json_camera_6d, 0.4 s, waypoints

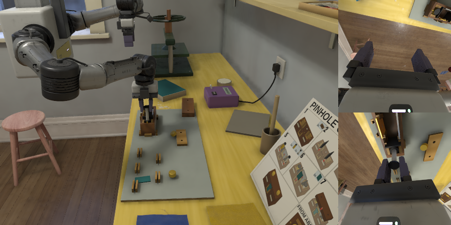R -89 -21 1093, 3 89 46, 100 -3 -1, 23. L -181 -327 1275, 3 89 46, 6 45 -89, 94. Base. Camera 607, -3 -89 -46
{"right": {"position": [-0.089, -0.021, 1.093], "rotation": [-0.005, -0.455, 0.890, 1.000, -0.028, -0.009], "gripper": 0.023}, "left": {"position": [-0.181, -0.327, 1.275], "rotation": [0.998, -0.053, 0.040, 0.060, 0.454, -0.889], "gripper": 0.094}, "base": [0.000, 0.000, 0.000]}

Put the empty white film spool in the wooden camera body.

{"right": {"position": [-0.088, -0.015, 1.096], "rotation": [-0.005, -0.454, 0.891, 1.000, -0.027, -0.008], "gripper": 0.000}, "left": {"position": [-0.181, -0.327, 1.275], "rotation": [0.998, -0.053, 0.040, 0.060, 0.454, -0.889], "gripper": 0.094}, "base": [0.000, 0.000, 0.000]}
